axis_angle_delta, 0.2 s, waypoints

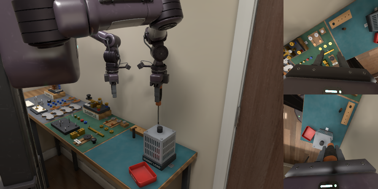R 471 86 295, 0 0 -100, 63 78 0, 29. L 316 341 247, 0 0 -100, -9 -100 0, 44. Base. Camera 116 -721 647, 30 88 -36, 94 -33 -1

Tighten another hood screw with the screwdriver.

right position: 0.0 0.0 -0.3; rotation: 0.00 0.00 -1.00 26.8; gripper: 0.0
left position: 0.0 0.1 0.0
base: 0.0 0.0 0.0
